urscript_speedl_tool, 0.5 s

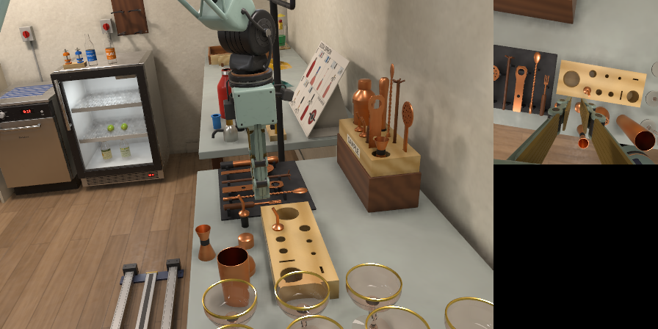R -7 472 883, 1 100 0, 10 0 -100, 24. Camera 613, -4 43 90, 100 8 0

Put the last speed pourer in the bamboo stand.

speedl(in_tool([-0.074, -0.099, 0.021, 0.00, -0.01, 0.00]), a=5)
rq_move(220)
